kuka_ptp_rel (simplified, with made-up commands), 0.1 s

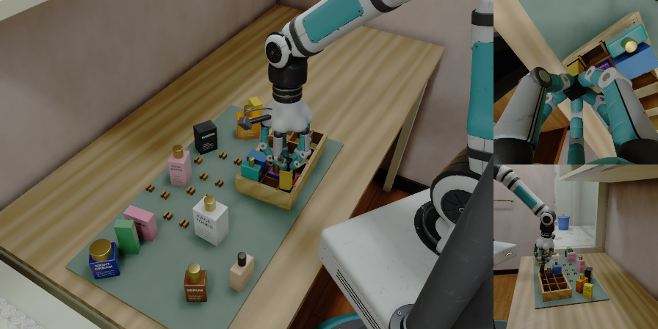R joints -21 8 127 7 55 67, 390 154 889, -19 4 -98, 61 -78 -15, 15, tips 0 -17 145, 17 -6 146, 8 13 145, -7 13 145, -17 -6 146. Torso joints 581. Base. Camera -215 538 1545, 66 -31 -69, -42 -91 1

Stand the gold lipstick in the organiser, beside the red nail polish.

PTP_REL {A1 -0.05, A2 -0.04, A3 0.37, A4 0.05, A5 -0.66, A6 -0.05}
GRIP(0.0)
SET_ring({ring_x -1.1, ring_y 0.0, ring_z 1.0})
